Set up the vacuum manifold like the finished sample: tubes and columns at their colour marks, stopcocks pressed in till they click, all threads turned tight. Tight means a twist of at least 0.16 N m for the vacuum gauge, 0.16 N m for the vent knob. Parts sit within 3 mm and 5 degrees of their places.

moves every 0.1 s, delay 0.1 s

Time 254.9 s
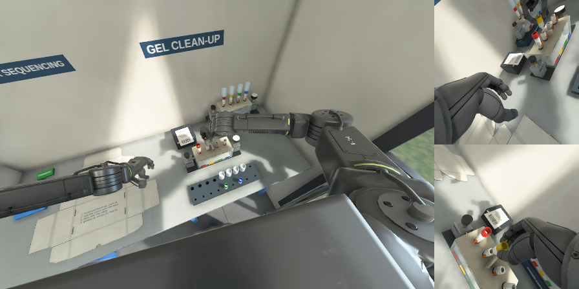C556 R489636348500600499433501574012t513526604i520551605m505551605r492536548l482535543e578578315 L431637308500600500493500400028t513481605i520440606m505440605r492466555l482467550e375557246 E486556

hold
R501501499
hold
hold
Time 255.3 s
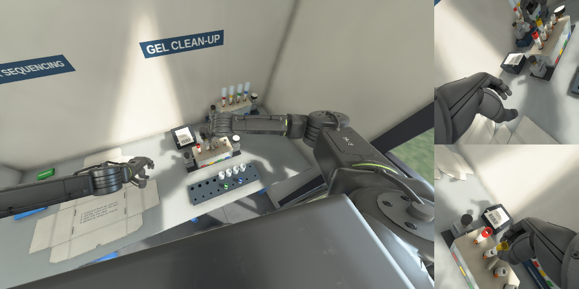C556 R488637349501600499434501575012t512526605i520551605m505551605r492536548l482535543e577579315 L431637308500600500493500400028t513481605i520440606m505440605r492466555l482467550e375557246 E486556

R501500499500500502500
R502501499500500504500
R503503499499500505500
R503505500
R502506500
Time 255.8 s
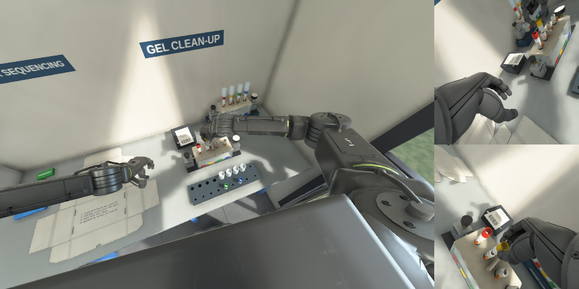C556 R489638349496600498434499575012t512526605i520551605m505551605r492536548l482535543e578580313 L431637308500600500493500400028t513481605i520440606m505440605r492466555l482467550e375557246 E486556

R501507499
R500507499
R500507499
R501506499
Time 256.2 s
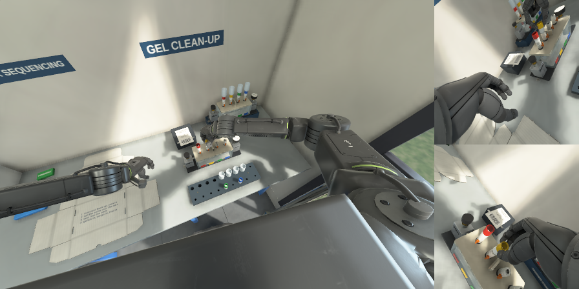C556 R489640349496600498434499575012t512526605i520551605m505551605r492536548l482535543e578581313 L431637308500600500493500400028t513481605i520440606m505440605r492466555l482467550e375557246 E486556

R501506499
R501504499
R501503499
R501499499
